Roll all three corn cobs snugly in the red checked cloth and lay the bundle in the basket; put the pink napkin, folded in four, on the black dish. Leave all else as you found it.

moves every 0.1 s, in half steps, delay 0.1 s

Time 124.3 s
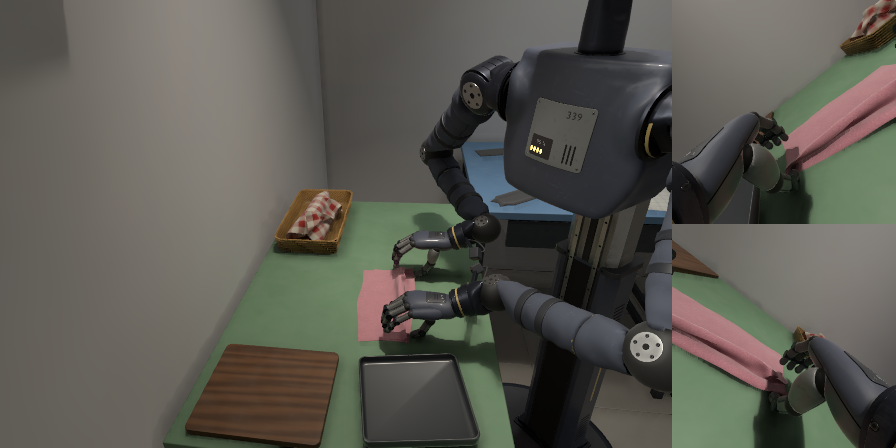C529 R535673500454588509414453518046t515518624i521579625m504579626r487580622l473582610e564618566 L523673444454588509586547482048t515484623i521421626m504421625r487420622l473418609e599620364

Rt500473499 Lt500516500
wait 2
Rt501473498 Lt500516500
Lt500515500
hold
Rt501474497 Lt500514500
L504512498
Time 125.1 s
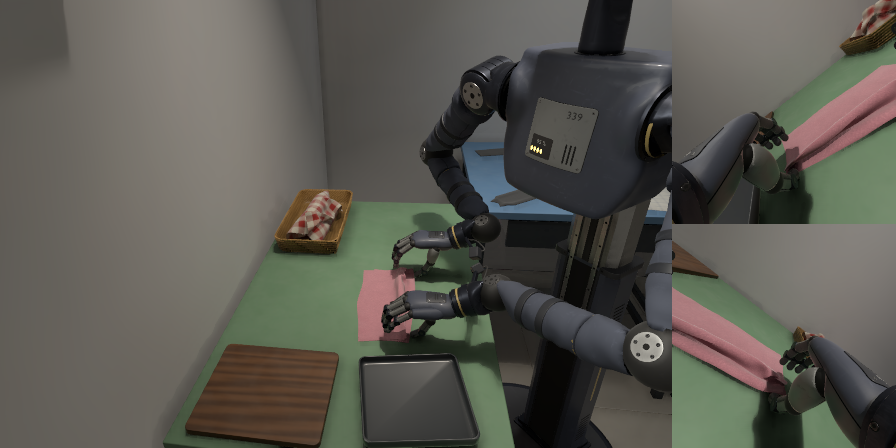C529 R535673500454588509414453518047t515517624i521579625m504579626r487580622l473582610e564618567 L524673444454588509586547482047t515483623i521421626m504421625r487420622l473418609e600620364

Rt501477498 Lt500513500
Rt502480498
Rt502483499 Lt500512500
Rt502485499
Rt502488499 Lt500511500
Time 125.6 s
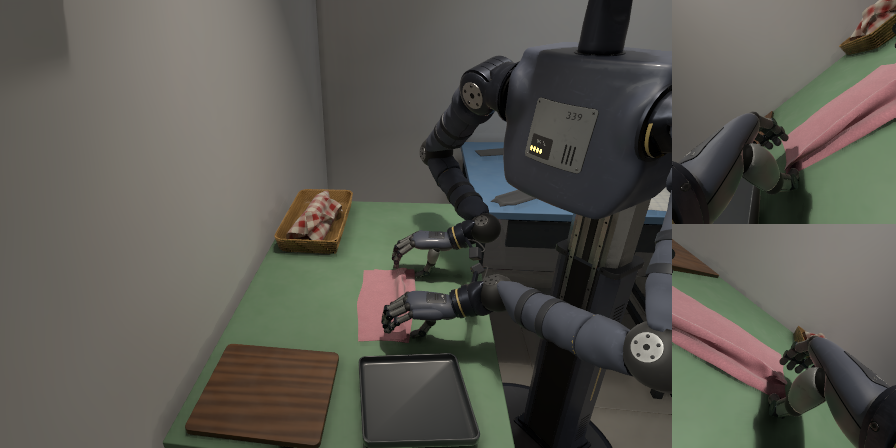C529 R535673500454588509413453518049t516515622i521579625m504579626r487580622l473582610e564618567 L524673444454588509586547482047t516483622i521421626m504421625r487420622l473418609e600620364

hold
Rt501488500 Lt500510501
Lt500510501
Lt500509501
Rt500488501
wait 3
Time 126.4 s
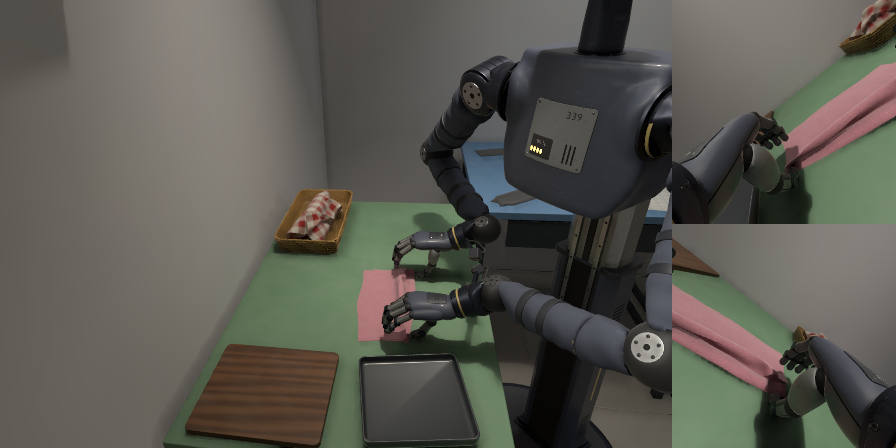C529 R535674500454588509413453518048t516516621i521579625m504579626r487580622l473582610e564618566 L524674444454588509587547482046t516482622i521421626m504421625r487420622l473418609e600620364

Rt500488501
hold
Rt499488501
hold
Lt499509501
hold
Rt499489500 Lt499510502
Lt499511502
Rt499489501
hold
Lt499512501
Rt499489501 Lt499513501e533524511
Le563544522
